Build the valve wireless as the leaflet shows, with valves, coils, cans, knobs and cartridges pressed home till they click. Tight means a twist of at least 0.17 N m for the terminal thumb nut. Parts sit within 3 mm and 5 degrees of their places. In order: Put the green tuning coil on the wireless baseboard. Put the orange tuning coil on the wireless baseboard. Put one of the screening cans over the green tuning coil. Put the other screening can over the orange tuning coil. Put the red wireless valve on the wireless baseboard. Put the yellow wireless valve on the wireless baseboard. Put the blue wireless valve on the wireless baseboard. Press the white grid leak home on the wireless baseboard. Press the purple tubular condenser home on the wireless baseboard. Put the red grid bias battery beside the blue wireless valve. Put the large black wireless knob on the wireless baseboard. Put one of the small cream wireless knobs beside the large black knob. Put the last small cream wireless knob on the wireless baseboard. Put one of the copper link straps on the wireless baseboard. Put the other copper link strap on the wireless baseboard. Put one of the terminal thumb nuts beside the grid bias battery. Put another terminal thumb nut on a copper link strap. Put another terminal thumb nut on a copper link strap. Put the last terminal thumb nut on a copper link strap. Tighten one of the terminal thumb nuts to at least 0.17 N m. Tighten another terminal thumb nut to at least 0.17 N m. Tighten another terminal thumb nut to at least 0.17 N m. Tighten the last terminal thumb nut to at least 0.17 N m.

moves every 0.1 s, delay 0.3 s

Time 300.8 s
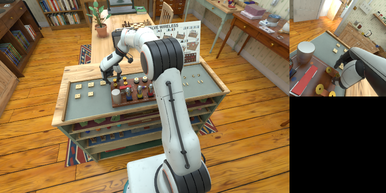C551 R447654407500600501403500477015t521539678i531591679m500560603r483557594l469556584e511555327

R488500507t497493501i498501499
R486500506500497499500
R491499503500483500500i499501500
R497500500500469500500m499501501
R501501500500463500500
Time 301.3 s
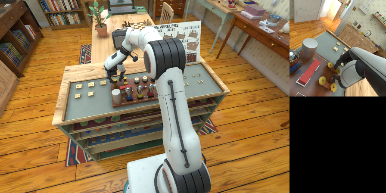C551 R452654410500600500403500477010t523544676i532591678m500560603r483557594l469556584e513557330

R501500499499465500500
R500500499499477500500
R500500499499491499500
Ri499499500
hold
